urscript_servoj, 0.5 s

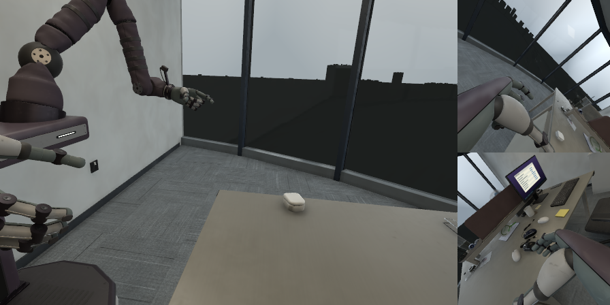R joints 101 73 94 137 37 -52 -32, 544 -316 204, 76 50 -42, 45 -87 -22, 99, tips 15 -15 139, 21 99 141, 4 99 141, -13 100 136, -27 102 121. L joints 44 21 -7 135 -63 -64 90, 516 415 241, 65 -73 -20, -73 -68 10, 68, tips 15 16 139, 15 -99 141, 7 -35 80, -9 -32 70, -22 -31 63. Torso joints 529. Camera 783 -581 343, -14 95 -29, 99 15 3
servoj([1.7545, 1.2688, 1.6395, 2.3869, 0.6407, -0.9085, -0.5634]) # right
rq_move(33) # right
set_thumb([0.015, -0.015, 0.139]) # right
set_index([0.021, 0.099, 0.141]) # right
set_middle([0.004, 0.099, 0.141]) # right
set_ring([-0.013, 0.100, 0.136]) # right
set_little([-0.027, 0.102, 0.121]) # right
servoj([0.7606, 0.3667, -0.1253, 2.3622, -1.1032, -1.1241, 1.5708]) # left
rq_move(103) # left
set_thumb([0.015, 0.016, 0.139]) # left
set_index([0.015, -0.099, 0.141]) # left
set_middle([0.007, -0.035, 0.080]) # left
set_ring([-0.009, -0.032, 0.070]) # left
set_little([-0.022, -0.031, 0.063]) # left
set_torso([0.529])

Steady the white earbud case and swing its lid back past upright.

servoj([1.5161, 1.2574, 1.5308, 2.3173, 0.4817, -0.9155, -0.6769]) # right
rq_move(44) # right
set_thumb([0.015, -0.012, 0.140]) # right
set_index([0.021, 0.097, 0.141]) # right
set_middle([0.004, 0.097, 0.141]) # right
set_ring([-0.013, 0.098, 0.136]) # right
set_little([-0.027, 0.100, 0.121]) # right
servoj([0.5950, 0.4314, -0.0490, 2.2756, -0.9223, -0.9395, 1.4343]) # left
rq_move(147) # left
set_thumb([0.015, 0.002, 0.140]) # left
set_index([0.015, -0.085, 0.141]) # left
